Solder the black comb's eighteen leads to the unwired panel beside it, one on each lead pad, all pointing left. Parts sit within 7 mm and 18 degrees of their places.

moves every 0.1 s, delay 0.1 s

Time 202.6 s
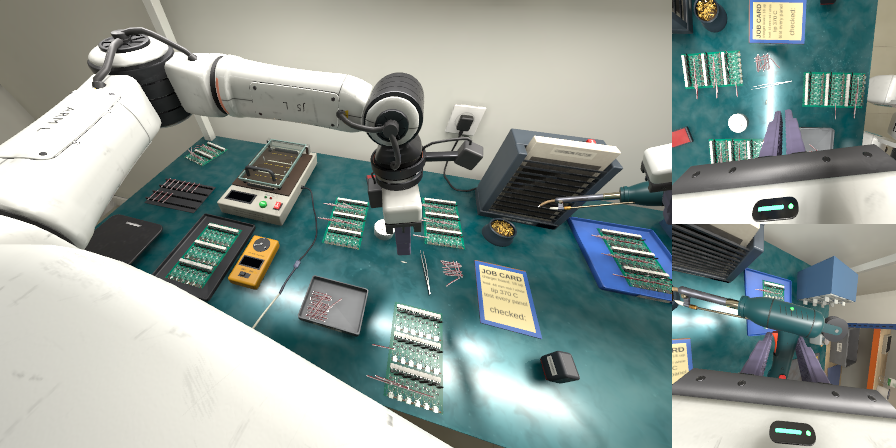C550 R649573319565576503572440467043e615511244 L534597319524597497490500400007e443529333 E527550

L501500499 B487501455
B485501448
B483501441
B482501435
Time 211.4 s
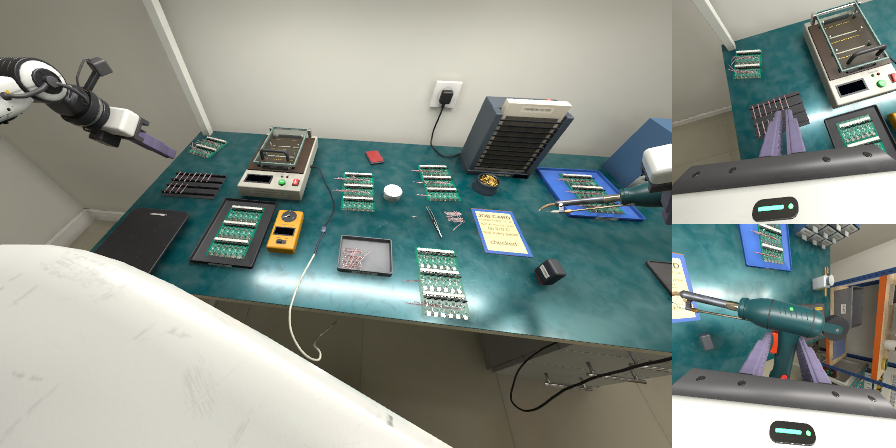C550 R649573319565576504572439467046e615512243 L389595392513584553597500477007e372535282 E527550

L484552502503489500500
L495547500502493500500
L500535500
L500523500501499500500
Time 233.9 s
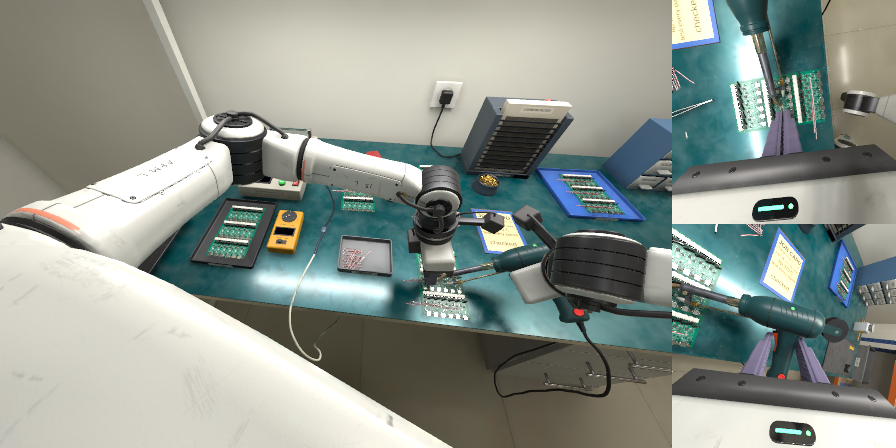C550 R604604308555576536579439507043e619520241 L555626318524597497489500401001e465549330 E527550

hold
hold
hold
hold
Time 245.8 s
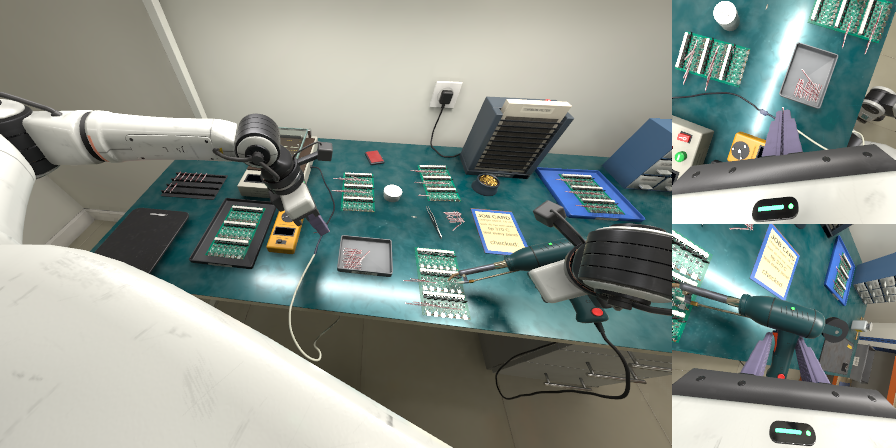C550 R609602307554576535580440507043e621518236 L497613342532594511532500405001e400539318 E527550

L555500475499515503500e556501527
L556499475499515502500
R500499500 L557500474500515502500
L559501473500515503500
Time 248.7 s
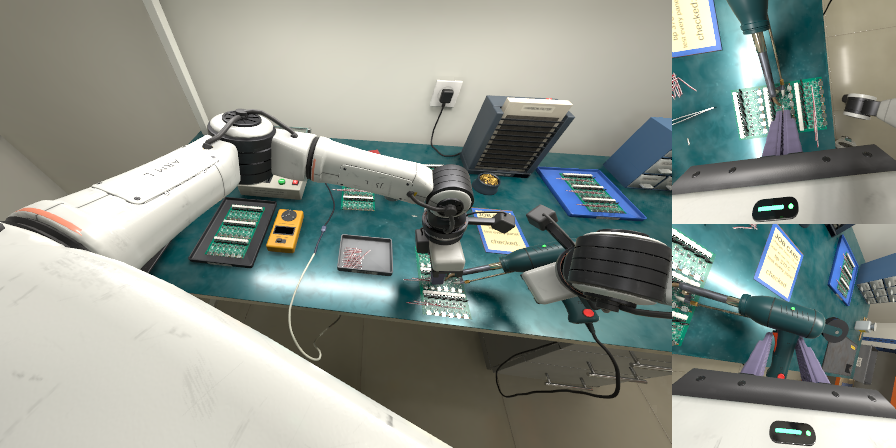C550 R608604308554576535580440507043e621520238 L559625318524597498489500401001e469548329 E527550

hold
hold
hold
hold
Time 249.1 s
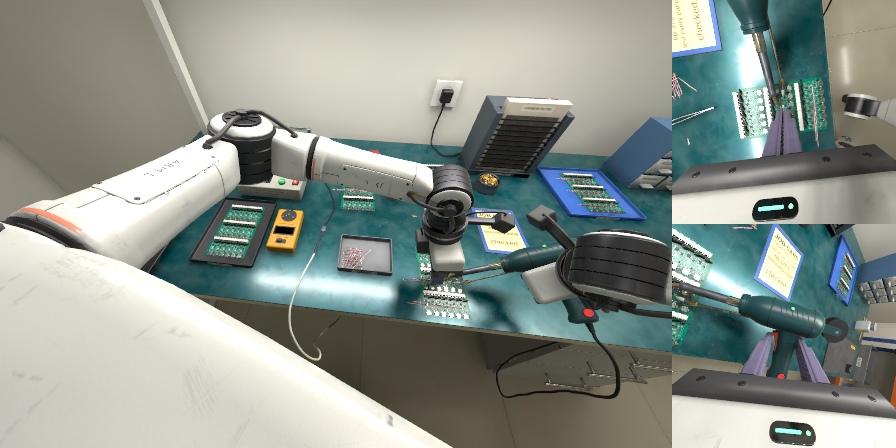C550 R608604308554576535580440507043e621520238 L559625318524597498489500401001e469548329 E527550

hold
hold
R500499500
R502495500
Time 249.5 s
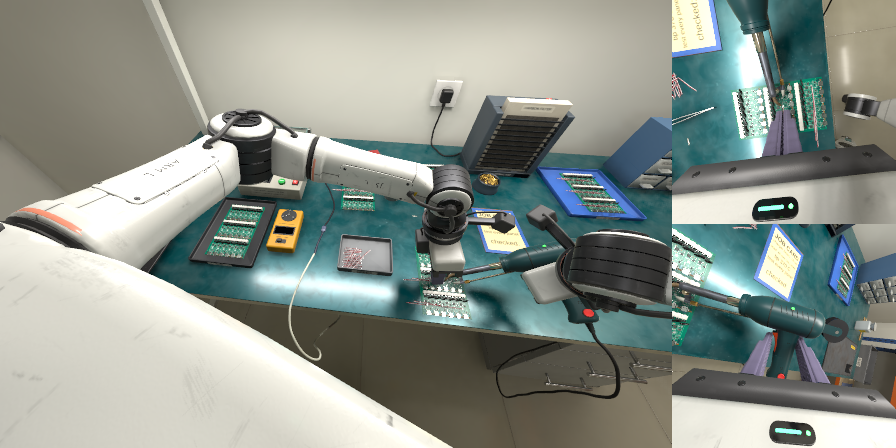C550 R608604308554576535580440507043e621520238 L559625318524597498489500401001e469548329 E527550

R506491499
R511490498 L500501499
R513493497
R509496498501500499500
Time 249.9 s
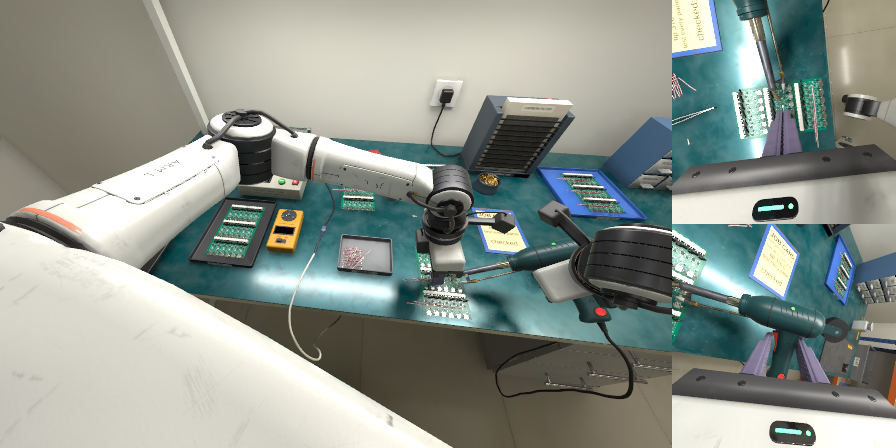C550 R611601307554576535580440507043e622518235 L559625318524597498489500401001e469548329 E527550

hold
hold
hold
hold
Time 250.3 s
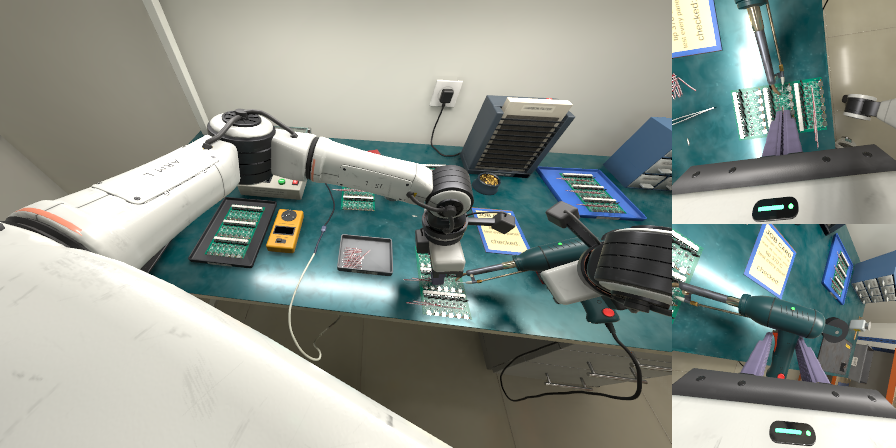C550 R612601307555576536579439507043e623518233 L559625318524597498489500401001e469548329 E527550

hold
hold
hold
hold
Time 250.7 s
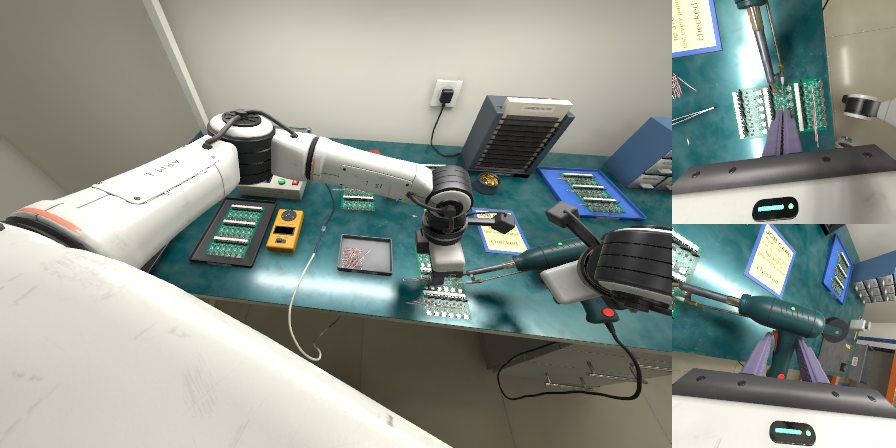C550 R612601307555576536579439507043e623518233 L559625318524597498489500401001e469548329 E527550

hold
R500499500500500500508 L500501500500500500510
L500501500500500500507
hold
R500499500500500500508
hold
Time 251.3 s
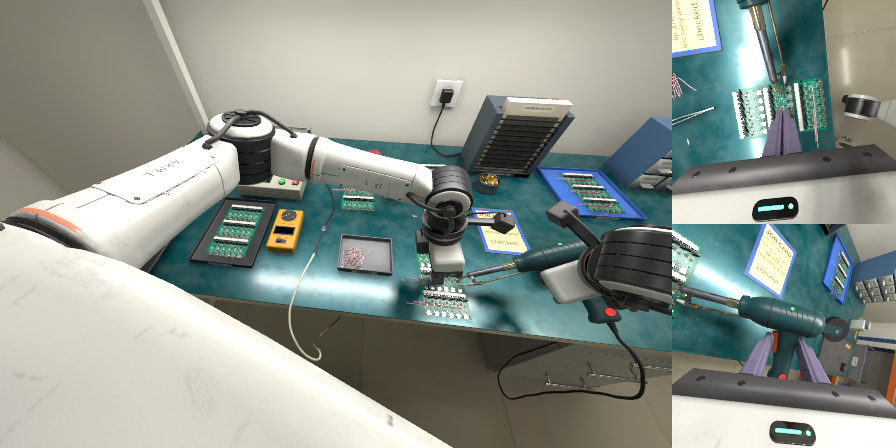C550 R612601307555576536579440507044e623518233 L559625318525597498489500401001e469548329 E527550

R499499500500500500508
L499497500
R500499500500500500508 L497489500
L492479502
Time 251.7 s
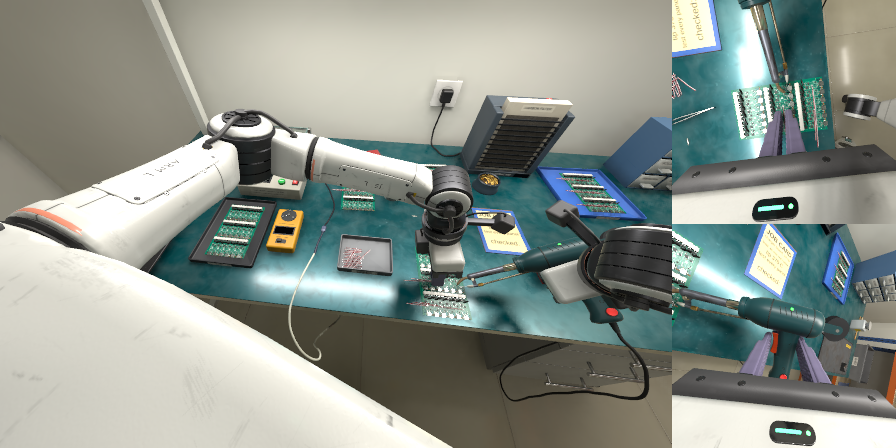C550 R612601307555576535579440507045e622518233 L558625317524597498489500401007e468548329 E527550

L480472506500497500500e478481508
L467473513499494499500
L454481522499490498500
L446491528500487497500
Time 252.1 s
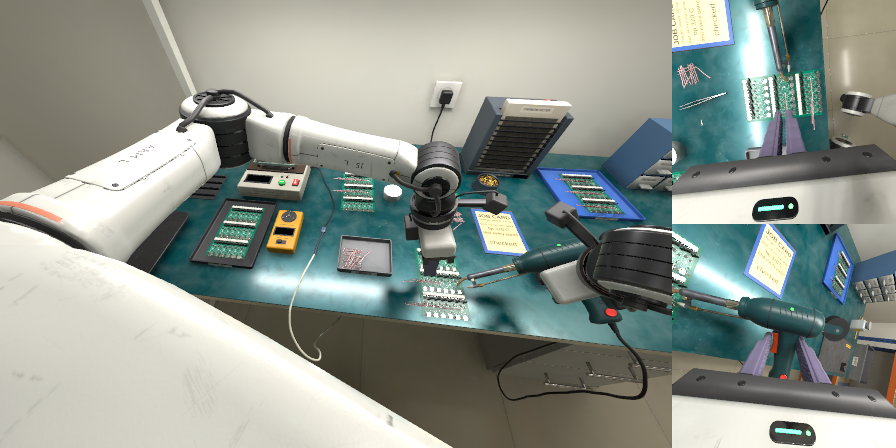C550 R612602307554576535579440507045e622518234 L550615320525597499494500400007e459543332 E527550

L444496530500486497500
L445498530500485497500
L447499530500485497500
L449500529500485497500
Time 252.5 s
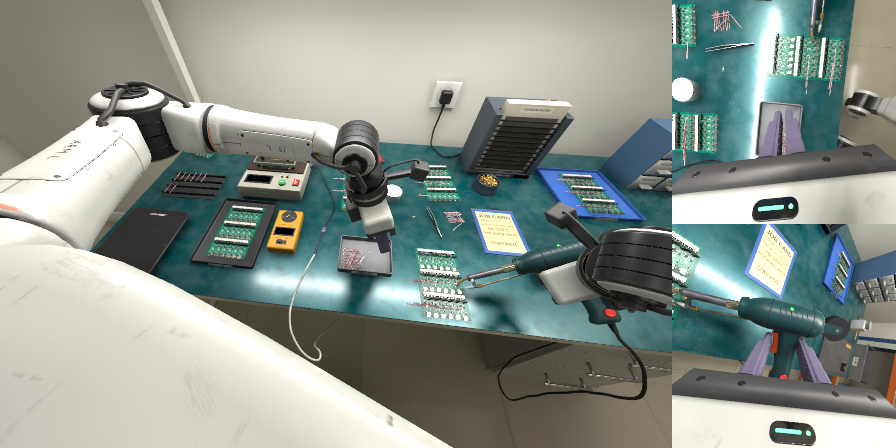C550 R612602307554576535580440507045e623518233 L526613333530595505515500401007e430542332 E527550

L450501528501485498500e451495482
L451500528501485498500e454495479
L452499528501485497500e459495477
L452500527501485497500
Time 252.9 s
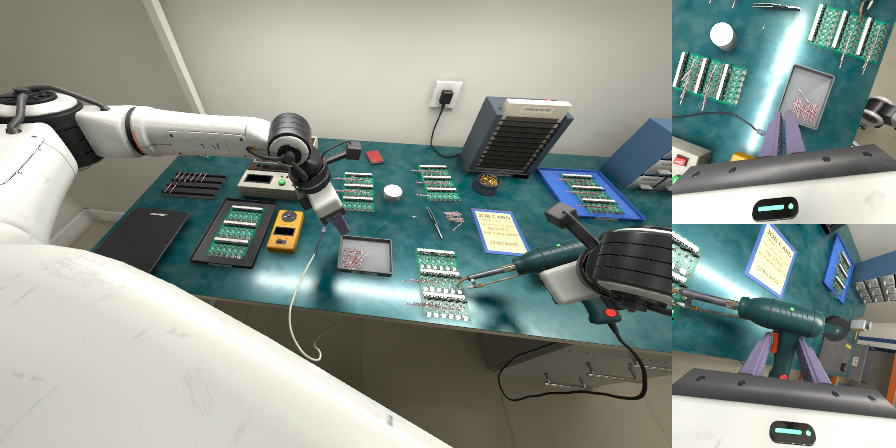C550 R612602307554576535580440507045e622518233 L503612345533594513538500407007e408540323 E527550

L453500528502485498500
L453500527502485498500
L453500527502484497500
L452500527502484498500
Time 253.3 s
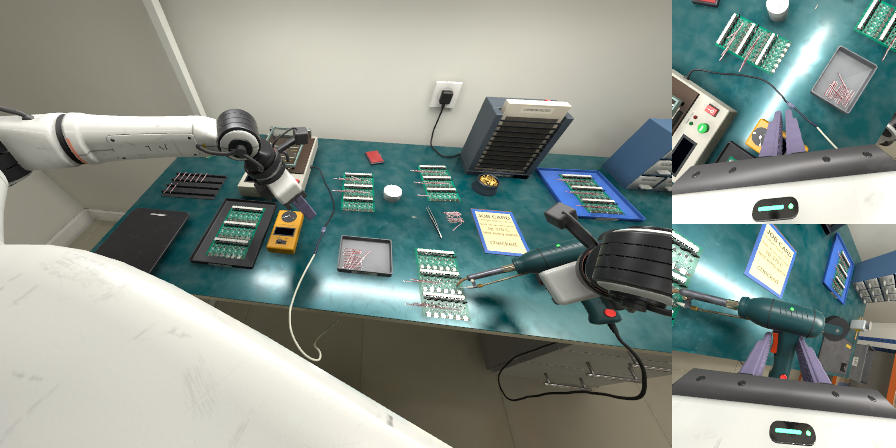C550 R612602307554576535580440507045e622519233 L482612357533592523558500418007e392539312 E527550

L452499527503485498500
L453499527503485498500
L452500528503485498500
L451500527503485498500
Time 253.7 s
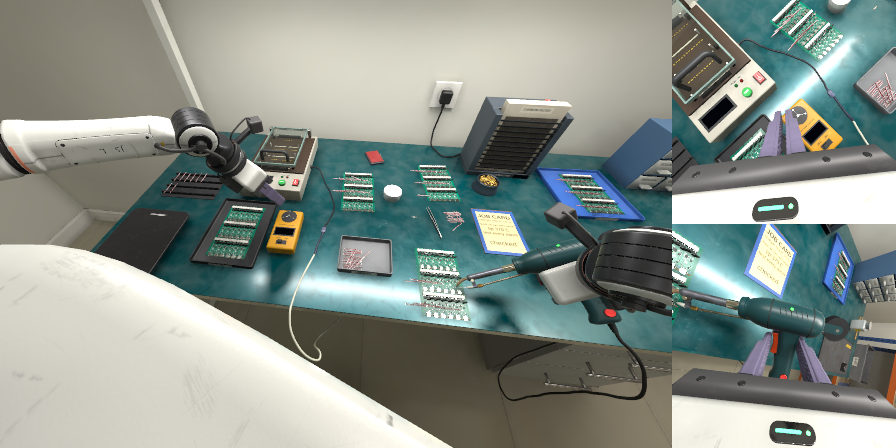C550 R612602307554576535579440507045e623519233 L461612369530589534575500434007e383537301 E527550

L450500527503485498500
L449499528503485499500
L447499529503485499500
L446499530504485499500
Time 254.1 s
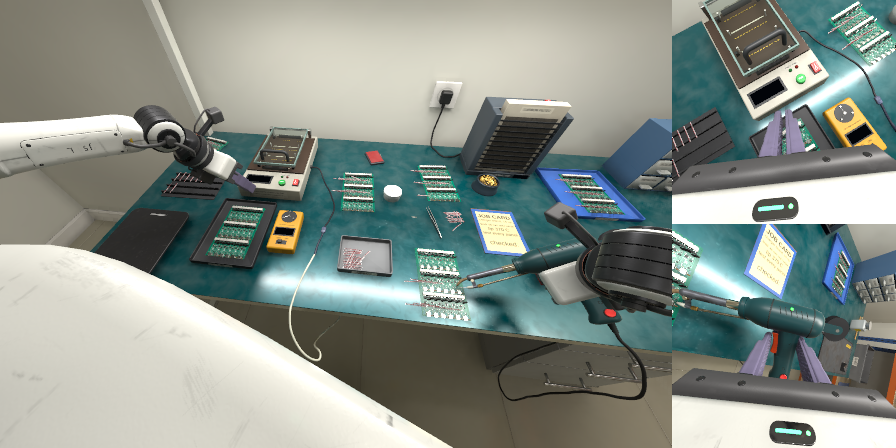C550 R612602307554576535579440507045e622519233 L439612381523587543588499453007e378536294 E527550

L444499530504484499500
L443500531503485499500
L442502532504485500500
L445506529504487500500
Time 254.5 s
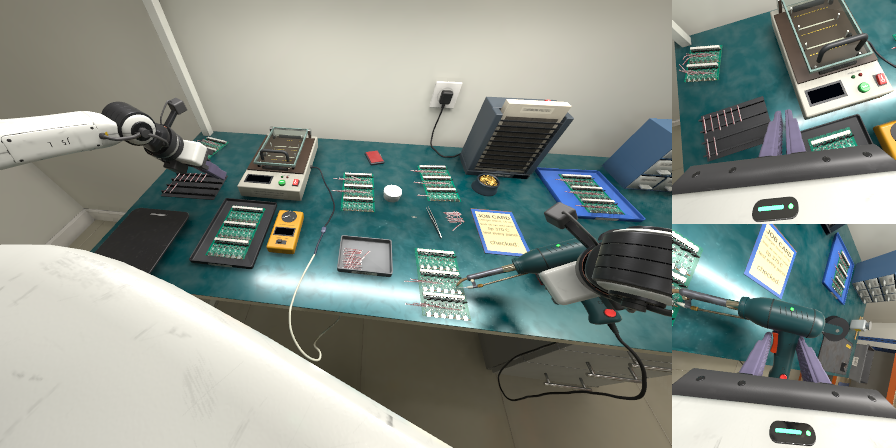C550 R612602307554576535579440507045e622519233 L414612395514584552597499475007e377535293 E527550

L454511524503490500500
L467516517502493500500
L484520509
L496517502
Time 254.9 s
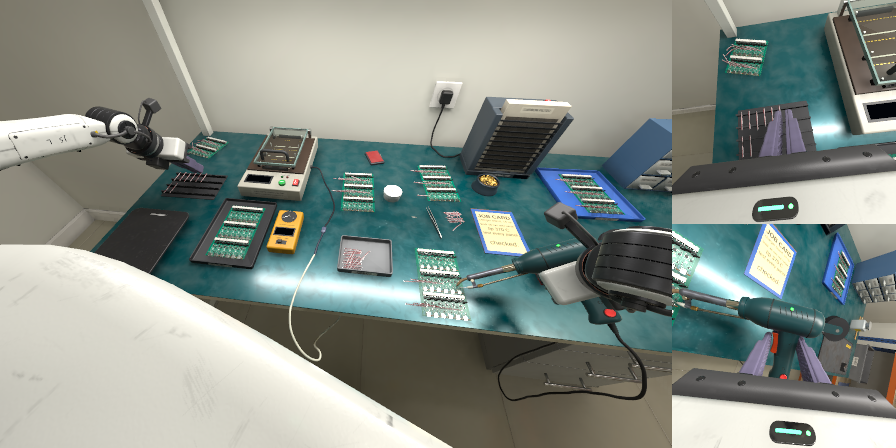C550 R612602307554576535579440507045e623519233 L394616405506582557600499490007e379537296 E527550

L500509500500500501500
hold
hold
L501500500
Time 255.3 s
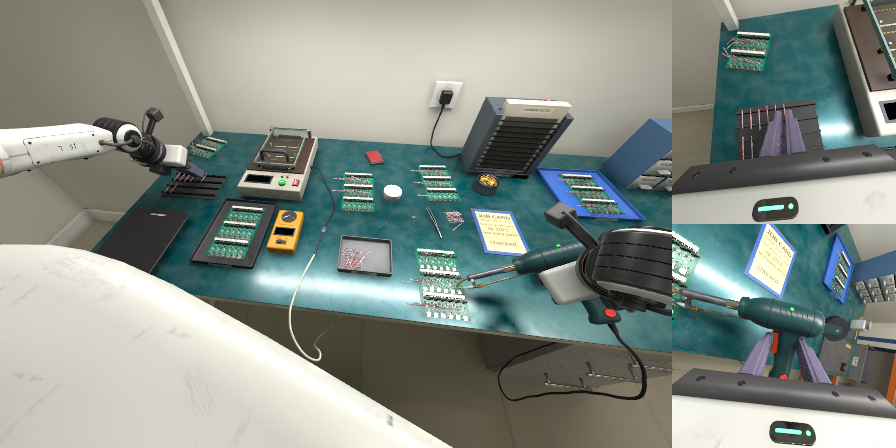C550 R612602307554576535579440507045e622519233 L393621406505582557600500491007e381538298 E527550

hold
hold
R499499500501500500504 L501504503
L501509507
R500500500 L501511508
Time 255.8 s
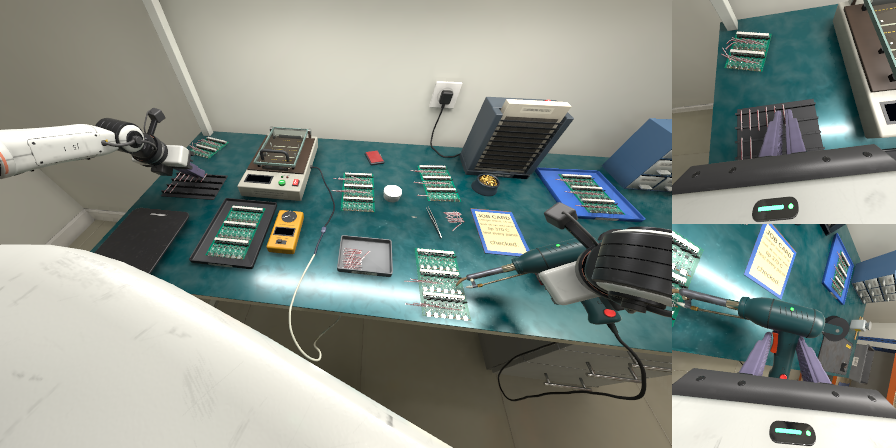C550 R612602307554576536580440507045e622519233 L393622407505582557600500491007e381539299 E527550

L500509506
L500505503
R500499500500500499504
hold
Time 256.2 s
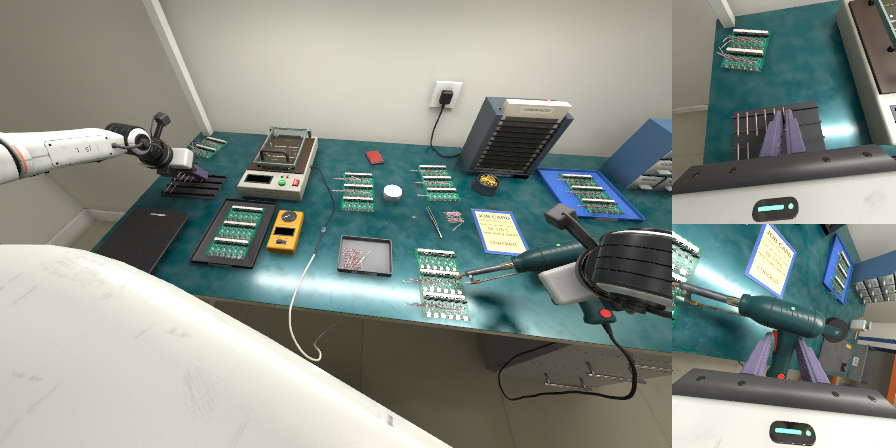C550 R612602307554576536579440507043e623519233 L393625409505582557600500491007e383541302 E527550

R500499500500500500500
L500500500
L500500500500501500497
hold
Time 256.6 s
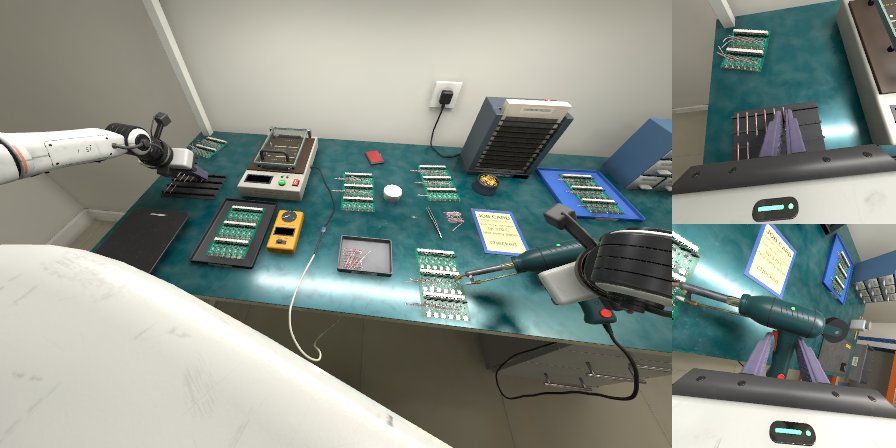C550 R612602307555576535579440507043e622519234 L393625409505582557600500491007e383541302 E527550

hold
hold
hold
hold
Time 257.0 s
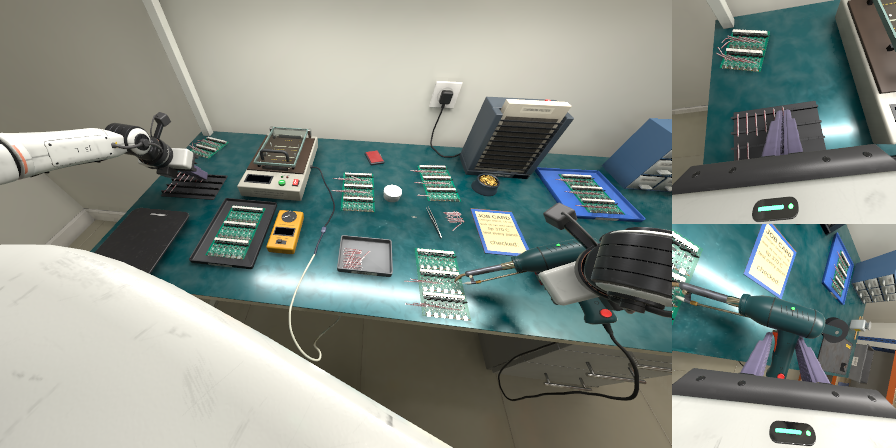C550 R612602307555576535579440507043e622519234 L393625409506582557600500490001e383541302 E527550

L500498499
L500494496500500500497
L500492494
L499492494
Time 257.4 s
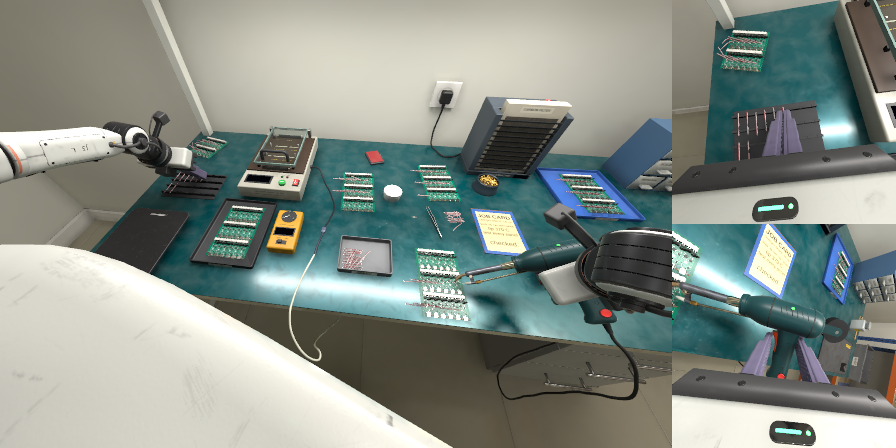C550 R612602307555576535579440507043e622519234 L393624408506582557600500490001e383540301 E527550

L499494496500500500504
hold
L500499500
hold
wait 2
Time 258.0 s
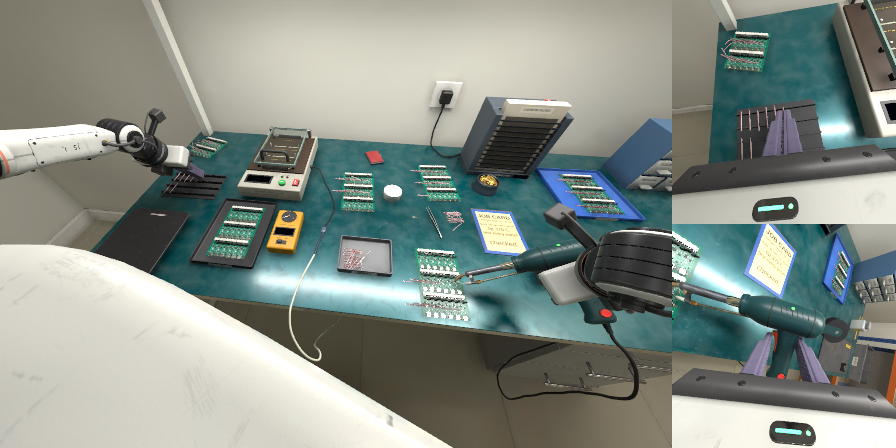C550 R612602307555576535579440507043e622519234 L393622407506582557600500490001e381539299 E527550

hold
L500490500
L503481498500501500500
L517479490499505500500
L533482482498509500500
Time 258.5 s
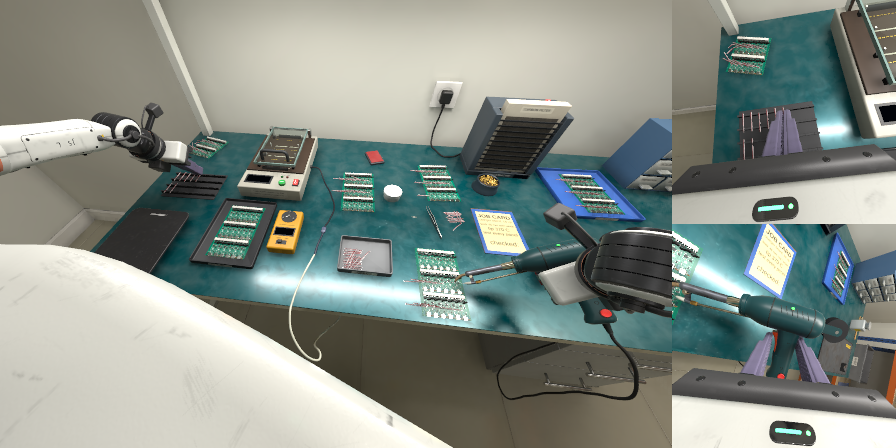C550 R612602307555576535579440507043e622519234 L394618406506582557599500490001e380538298 E527550

L547487476497512500500
L555494471496514501500
L557499469496515501500
L556501469496515501500
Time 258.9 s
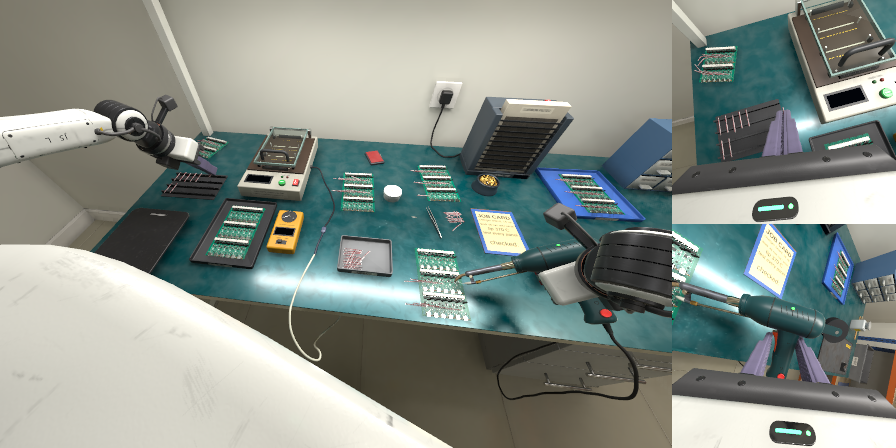C550 R612602307555576535579440507043e622519234 L413612397514584552596500473001e378535294 E527550

L554501469497515501500
L553501470497515501500
L552500472496516501500
L551501472496516501500
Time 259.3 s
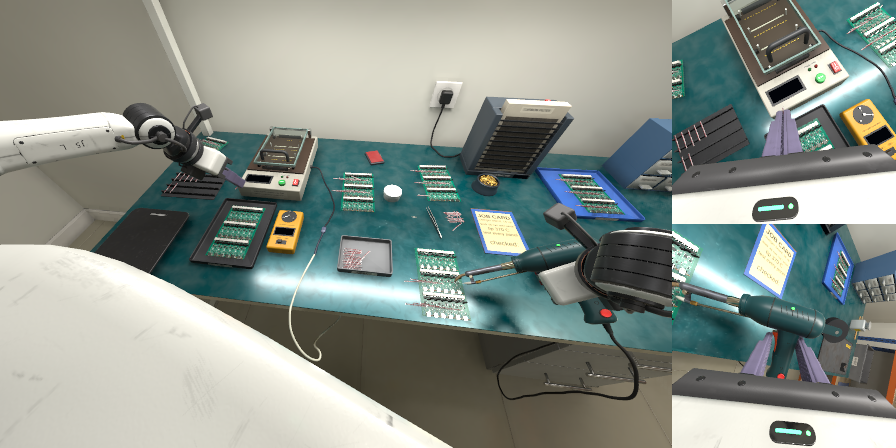C550 R612602307555576535579440507043e622519234 L437612383523587544588501452001e378536294 E527550

L549501472497515501500
L548501472497515502500
L548501472497516502500e515505521
L548500473497516502500
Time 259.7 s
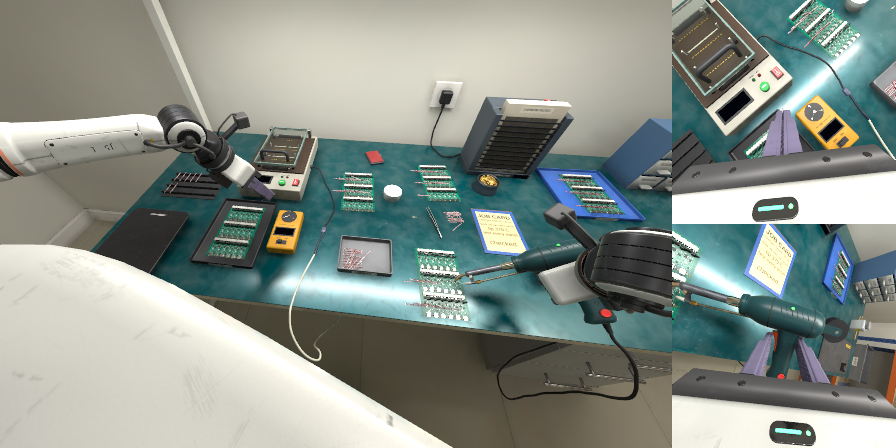C550 R612602307555576535579440507043e622519234 L459612371530589533574500433001e382538301 E527550

L547500473497515502500
L546501473497515503500
L547500473498515503500
L547500473498515502500
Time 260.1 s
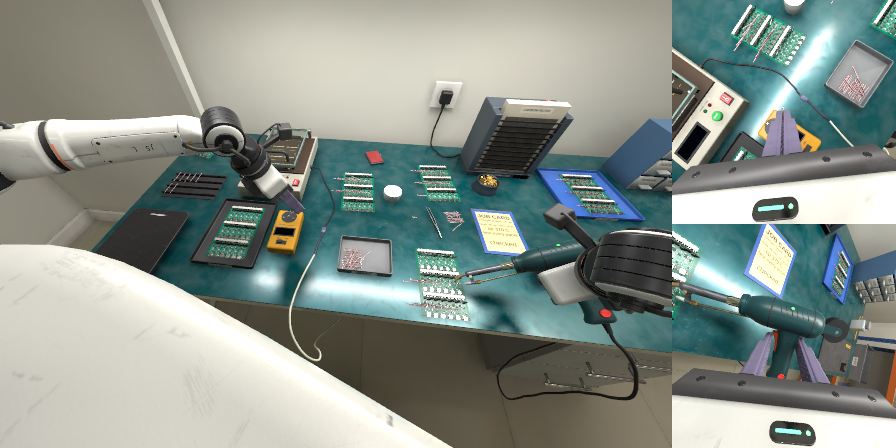C550 R612602307555576535579439507043e622519234 L480613359533592522556500417001e391541311 E527550

L547500473498515502500e534505525
L548500473499515503500e540503526
L548500472499515503500
L549501471499515503500
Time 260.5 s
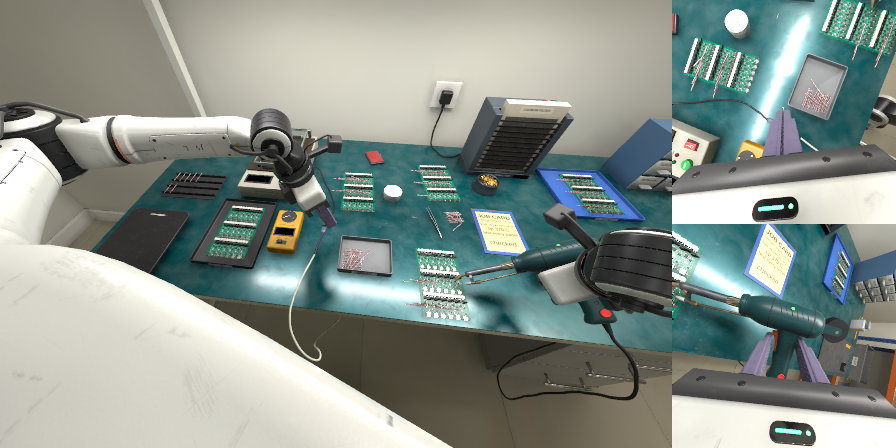C550 R612602307555576535579439507043e622519234 L501613347532594512535500407001e406544322 E527550

L551500471499516503500
L552500470499515503500
L554500469499515503500
L555501469500515503500
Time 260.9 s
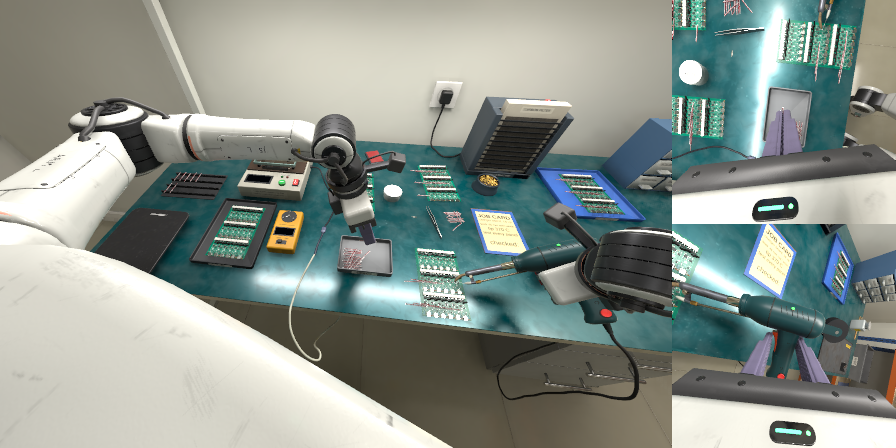C550 R612602307555576535579439507043e622519234 L524613334529596503513500401001e429547331 E527550

L556504470501514502500e564500501
L555508471500512502500
L548514478500507501500
L539520485
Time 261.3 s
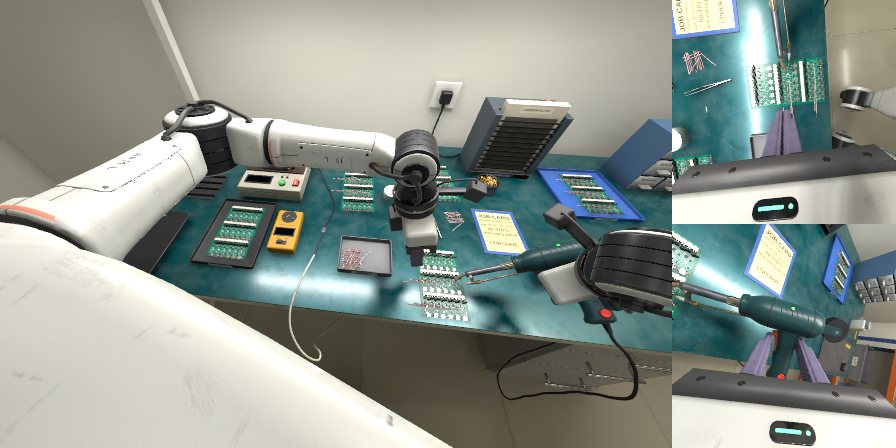C550 R612602307555576535579439507043e622519234 L548615321524597497491499400001e457548332 E527550

L526520492
L515516498
L507509500500500499500
hold
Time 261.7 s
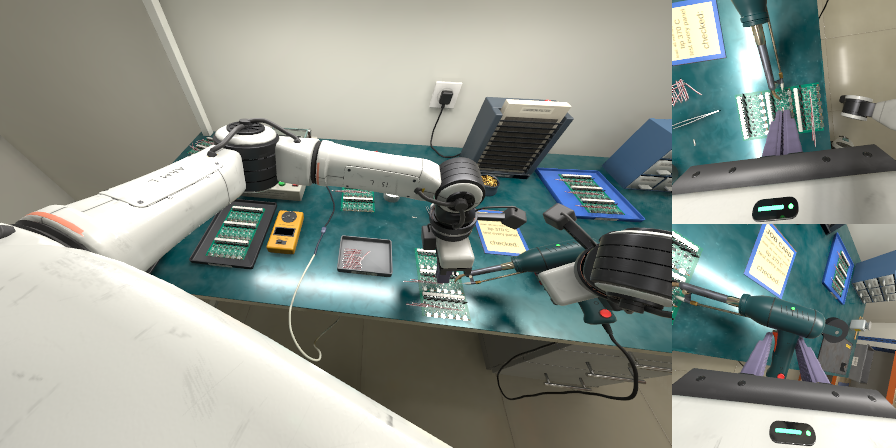C550 R612602307555576535579440507043e622519234 L561623317524597497489499401001e470552327 E527550

hold
L499500501
hold
hold
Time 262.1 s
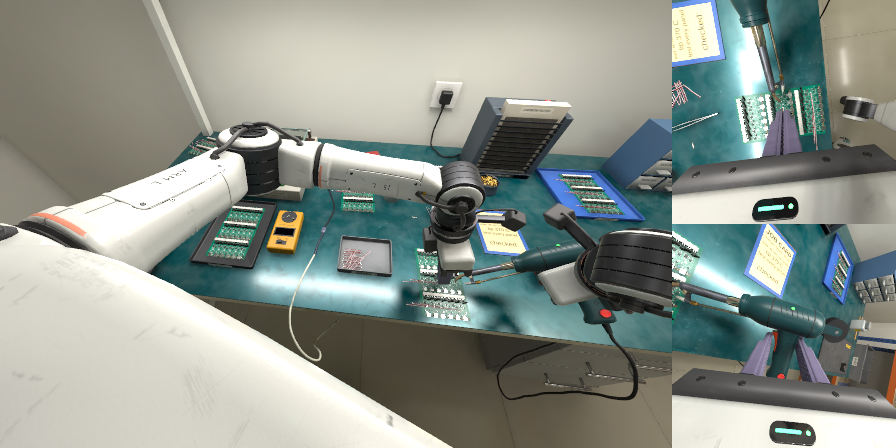C550 R612602307555576535579440507043e622519234 L562624317524597497489500401001e471552327 E527550

hold
R498501500 L501503500
R497504500 L502506499
R497505500 L502508499
R498506500 L501507500
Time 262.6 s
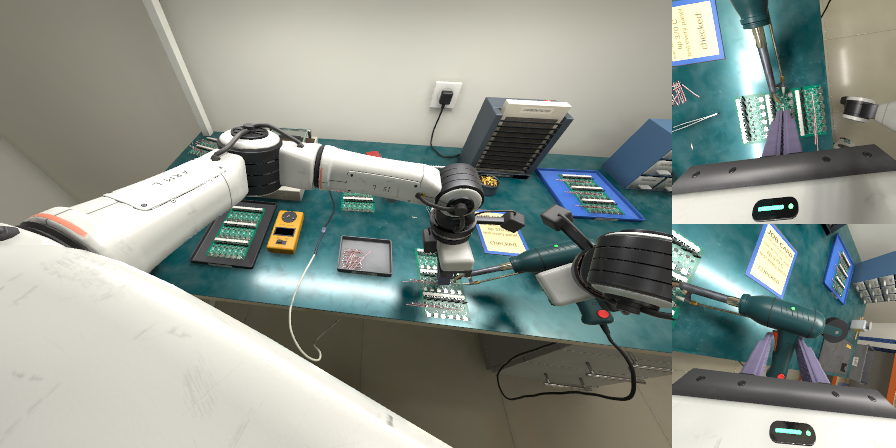C550 R612603307555576535579440507043e622519234 L562625317524597497489500401001e471553327 E527550

R499505500 L501504500
R499504500
hold
hold
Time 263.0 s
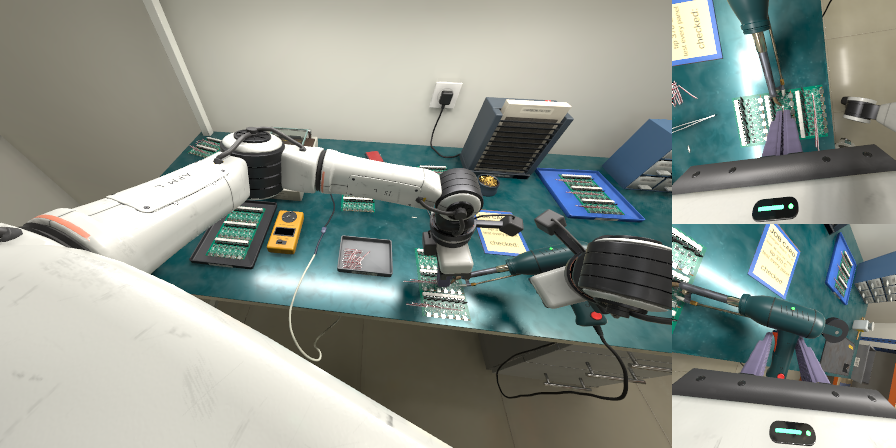C550 R611605307554576536580440507043e622520235 L562627317524597497489500401001e472554327 E527550

hold
hold
hold
hold
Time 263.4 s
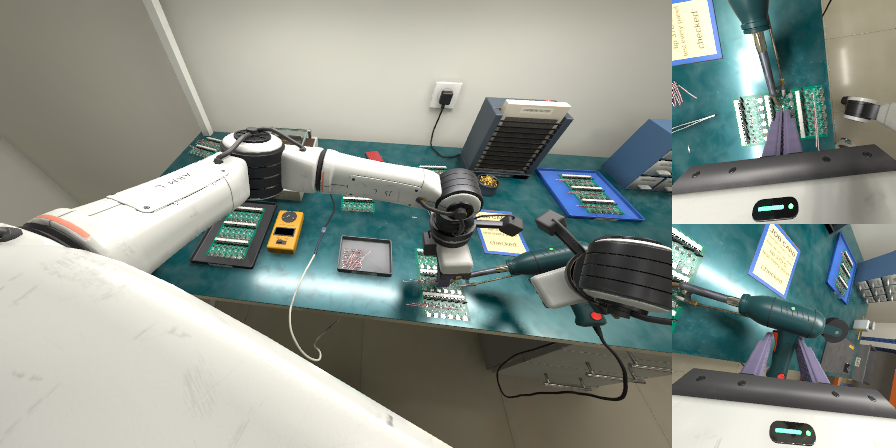C550 R611605307554576536580440507043e622521235 L562627317524597497489500401001e472554327 E527550

hold
hold
hold
hold
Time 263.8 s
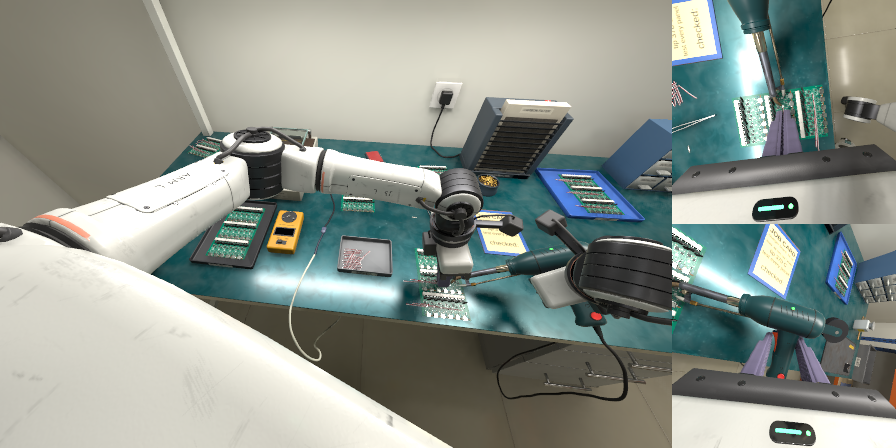C550 R611605307554576536580440507043e622521235 L562627317524597497489500401001e472554327 E527550

hold
hold
hold
R500499500
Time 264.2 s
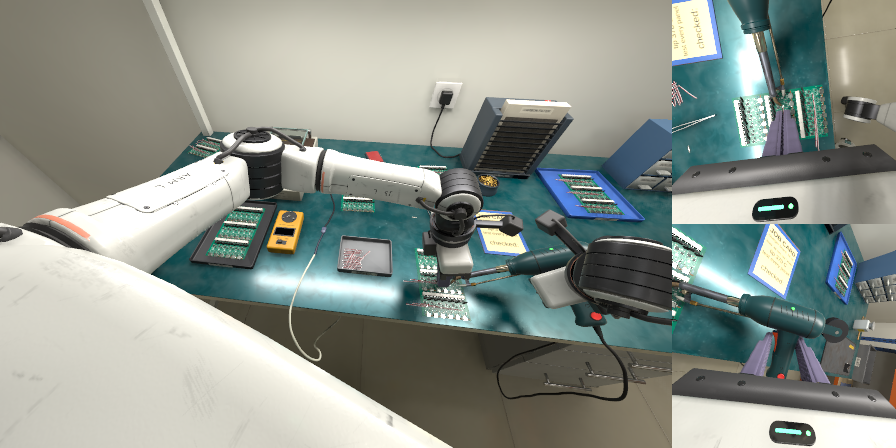C550 R611605307554576536580440507043e622521235 L562627317524597497489500401001e472554327 E527550

R502495499
R506491499
R511491499
R513494498 L500501500
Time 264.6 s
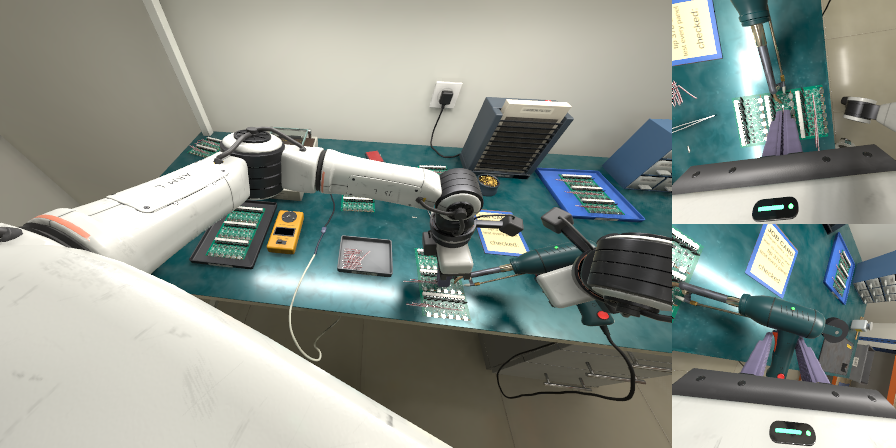C550 R613603306554576536579440507043e623520234 L562627317524597497489500401001e472554327 E527550

R509496498
hold
hold
hold
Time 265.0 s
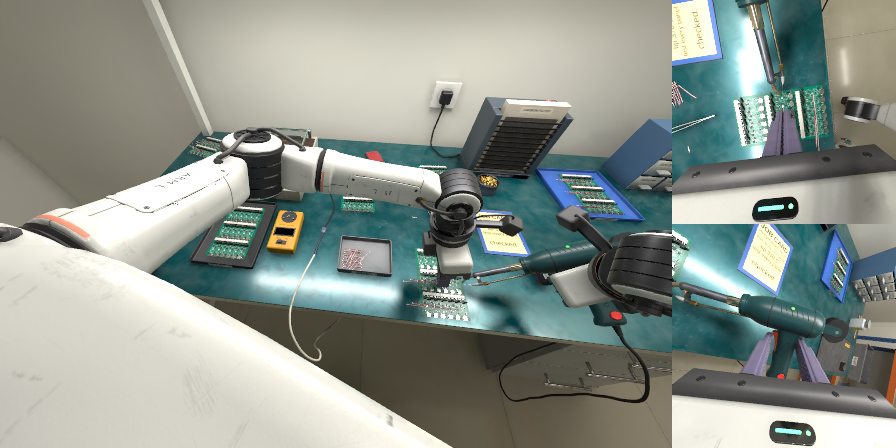C550 R616602306555576535579440507043e624519230 L562627317524597497489500401001e472554327 E527550

hold
hold
hold
hold
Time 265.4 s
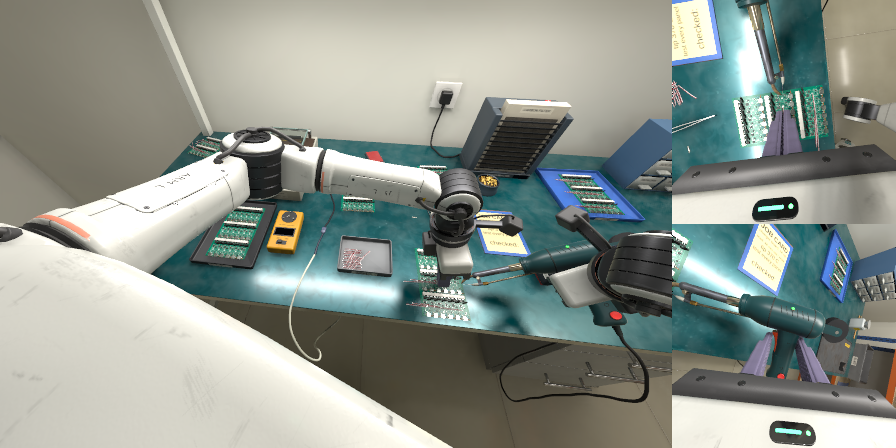C550 R616602306555576535579440507043e624519231 L562627317524597497489500401001e471554327 E527550

hold
hold
R500500500500500500508 L500501500500500500510
L500501500500500500507
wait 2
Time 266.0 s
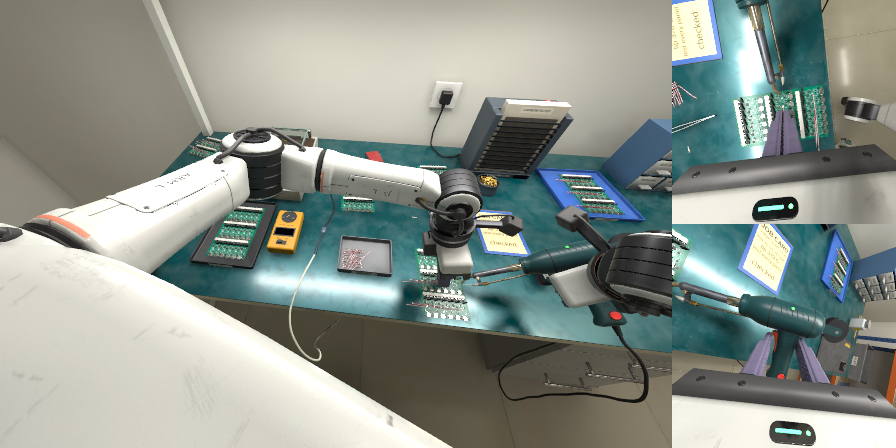C550 R616602306555576535579440507043e624519231 L562627317525597497489500401001e471554327 E527550

R500499500501500500508
hold
R499499500500500500508 L499497500
L497490500
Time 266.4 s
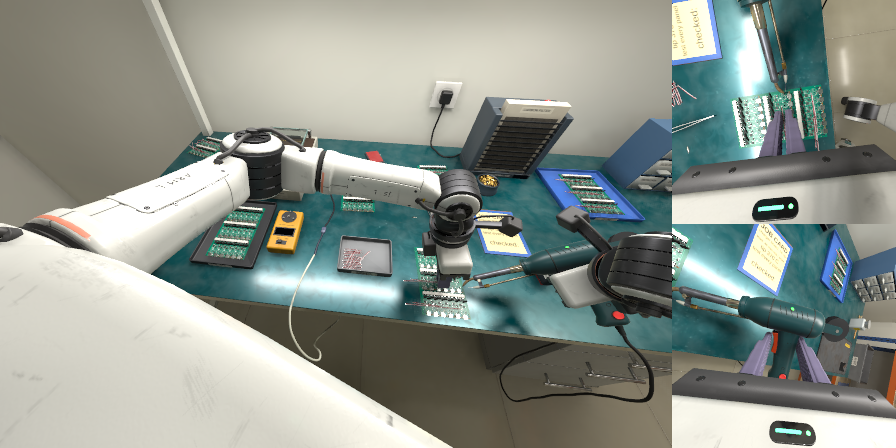C550 R616602306554576536579440507045e624519230 L562627317524597497489500401007e471554327 E527550

R500499500500500500508 L493482501
L484475503500498500500
L472473508500496500500
L458479514500493499500
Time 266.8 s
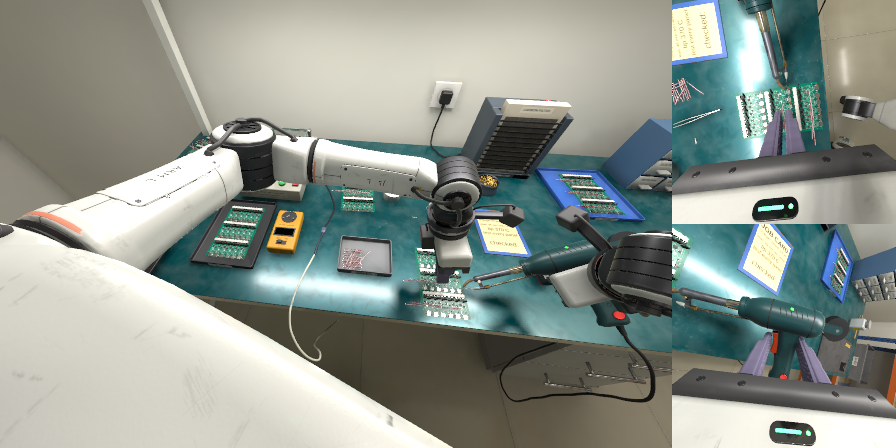C550 R616602306554576535580440507045e624519230 L559620318525597498490500400007e467550329 E527550

L447487520500489498500
L443494523500487497500
L442498524499487497500
L442500524499486497500
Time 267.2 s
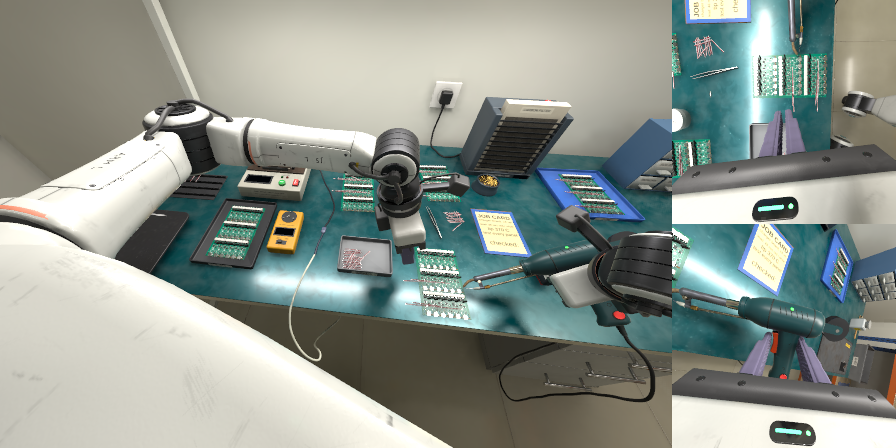C550 R616602306554576536580440507045e624519230 L537613325528596502505501400007e443547332 E527550

L442500524500486498500
L443500524501486498500e442492482
L445500524501485497500e445492477
L446500524501485497500e449492473
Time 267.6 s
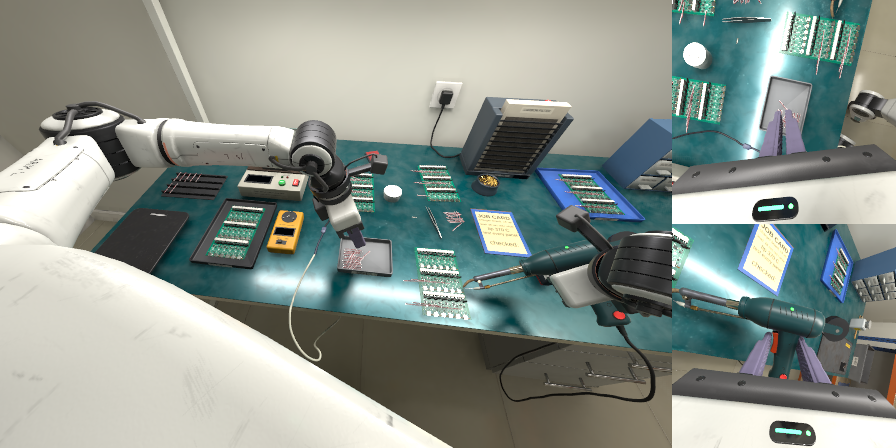C550 R616602306554576536580440507045e624519230 L512613336532594509527500404007e415546326 E527550

L447500523501486498500
L447500522501486498500
L448500523501485498500
L448500523502485498500
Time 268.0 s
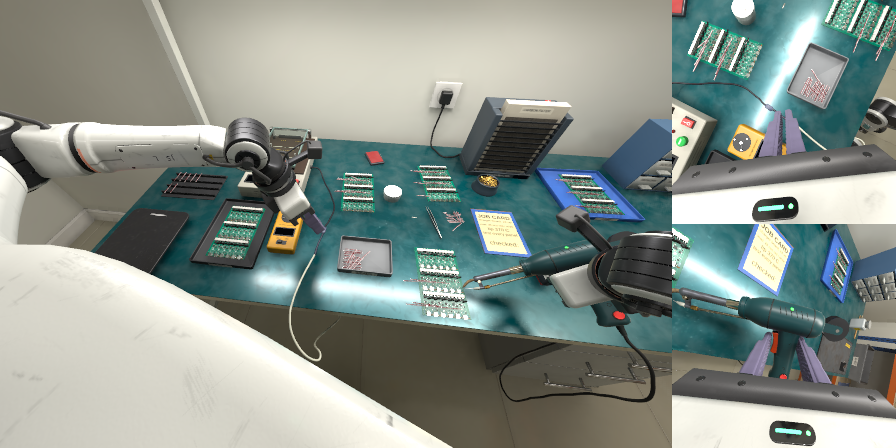C550 R616602306554576536580440507045e624519230 L488613346533593518547500412007e394542313 E527550

L448500523502485497500
L448500522502486497500
L448499523503486498500
L447500523503485498500
